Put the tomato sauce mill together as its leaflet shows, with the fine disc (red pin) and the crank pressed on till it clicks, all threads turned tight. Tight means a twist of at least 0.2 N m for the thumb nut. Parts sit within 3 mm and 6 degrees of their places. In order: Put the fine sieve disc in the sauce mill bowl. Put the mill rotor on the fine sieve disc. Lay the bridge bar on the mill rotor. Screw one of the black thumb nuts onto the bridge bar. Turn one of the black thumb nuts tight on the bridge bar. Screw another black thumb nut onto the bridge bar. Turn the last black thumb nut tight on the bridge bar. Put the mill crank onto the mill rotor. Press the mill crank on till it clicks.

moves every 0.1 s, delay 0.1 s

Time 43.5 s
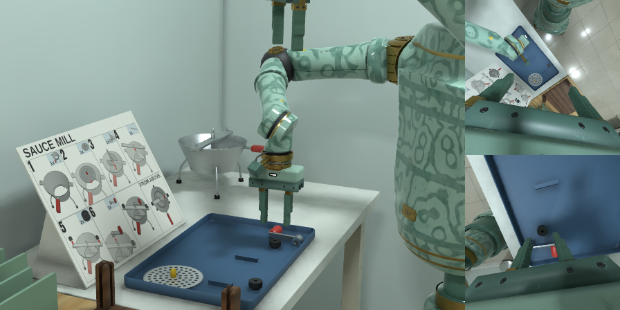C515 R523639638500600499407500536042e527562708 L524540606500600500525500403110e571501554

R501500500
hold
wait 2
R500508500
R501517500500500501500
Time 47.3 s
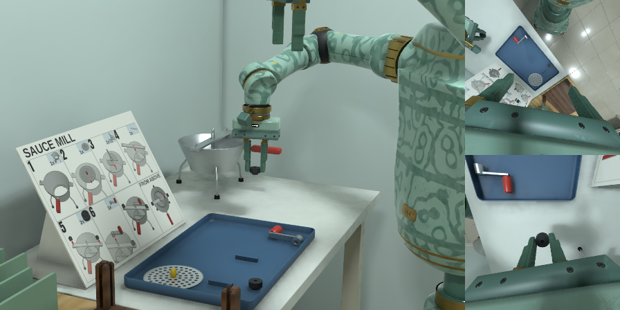C515 R511621697500600499400500510026e561553747 L524540606500600500525500403110e571501554

R490486549501492500500
R490486549501492500500
R490486549501492500500
R490487549501491500500
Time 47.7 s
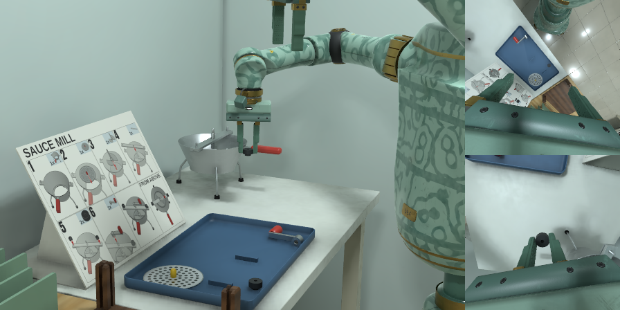C515 R506615718499600498400499497026e571554752 L524540606500600500525500403110e571501554

R490487549501491500500
R490487550501492500500
R489487551501493500500
R490487551501493500500
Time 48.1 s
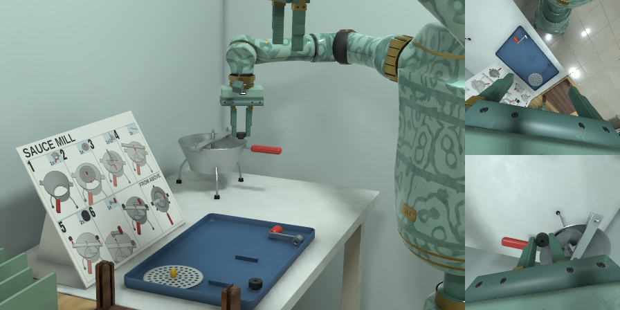C515 R502610737499600498401499486026e574554753 L524540606500600500525500403110e571501554

R490488549501493500500
R490489549502494500500
R490489550502494500500
R490490550501495500500e481491492
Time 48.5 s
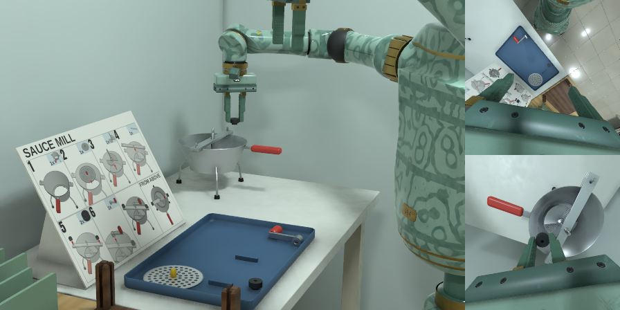C515 R496604761499600498403499475026e570553751 L524540606500600500525500403110e571501554

R490492547501496500500e476489489 Le499498499
R492495540502496500500e475491488 Le499501500
R493499531
R495503520
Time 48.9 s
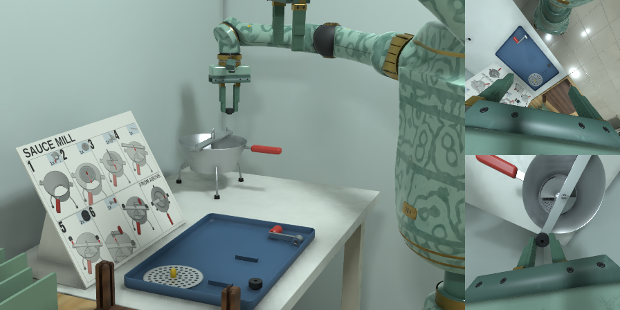C515 R493603777499600498404499471026e560549746 L524540606500600500525500403110e571500553

R498507510501499500500
R500507504
R500505501
R500504500
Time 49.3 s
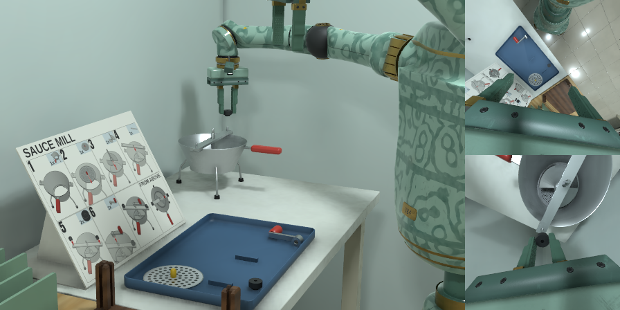C515 R492606778499600499405499470026e557550745 L524539606500600500525500403110e571500553

hold
R500500499
hold
hold
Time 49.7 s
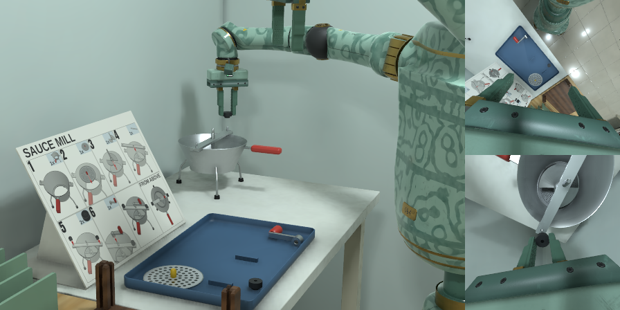C515 R492607778499600499404499470026e557550745 L524540606500600500525500403110e571500553

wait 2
R500501500
R501503500
R501504500
R501504500
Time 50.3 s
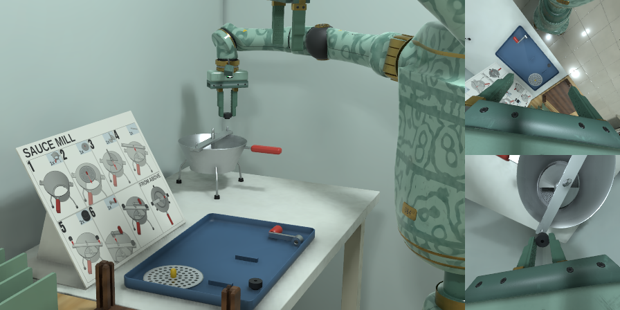C515 R492608778499600499404499470026e557551745 L524540606500600500525500403110e571500553

R501504500
R501504500
R501504500
R501505500500501501500
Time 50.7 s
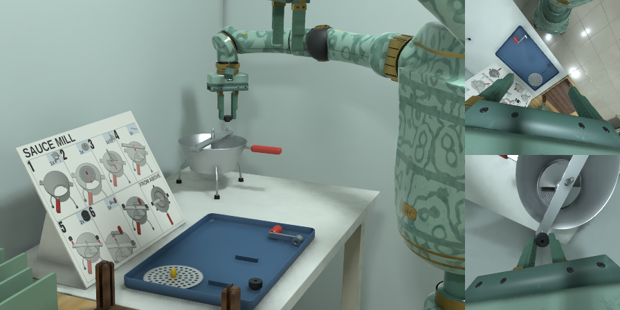C515 R493611778499600499404499471026e557552745 L524540606500600500525500403110e571500553

R501505500
R501504500
R500504499
R500504500
